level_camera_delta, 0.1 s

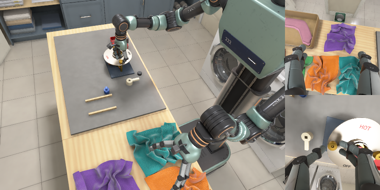R -67 811 914, 1 100 0, -60 0 80, 33, tips 0 -25 146, 12 25 147, -12 24 147. L 117 654 229, -52 82 -26, -45 0 89, 126, tips 0 75 145, 12 -74 147, -12 -74 147. Base. Camera 933, 6 78 62, 100 -7 0

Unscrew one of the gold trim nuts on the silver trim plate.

R500509500500500500491t500505500i500495500m500494500 L500500500 B500500500
